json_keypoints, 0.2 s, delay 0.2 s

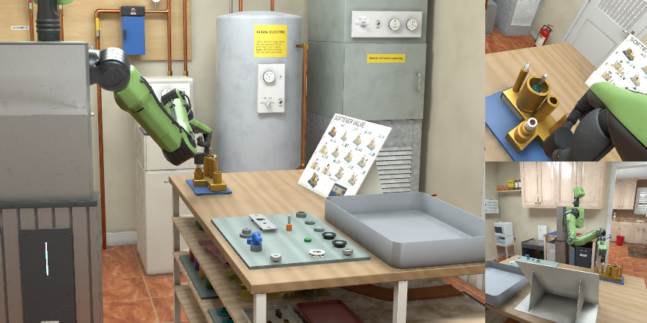R 518 -439 961, 0 0 -100, 40 -92 0, 17, tips 15 25 124, 15 69 126, 6 44 66, -10 42 59. Base. Camera -1999 -286 1401, 98 -12 -18, -12 -99 0
{"arm": {"points": [517.4, -438.5, 1081.4, 510.4, -421.9, 961.4, 525.1, -455.6, 961.5], "thumb": [14.8, 24.6, 124.4], "index": [15.3, 69.2, 125.7], "middle": [6.4, 43.8, 66.4], "ring": [-9.9, 42.2, 59.0]}, "base": [0.0, 0.0, 0.000]}

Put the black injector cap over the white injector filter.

{"arm": {"points": [534.0, -438.2, 1082.0, 529.4, -428.6, 962.0, 539.2, -448.2, 962.1], "thumb": [15.6, 31.4, 123.2], "index": [16.1, 62.9, 124.0], "middle": [6.3, 43.8, 66.7], "ring": [-9.9, 41.8, 59.4]}, "base": [0.0, 0.0, -0.001]}
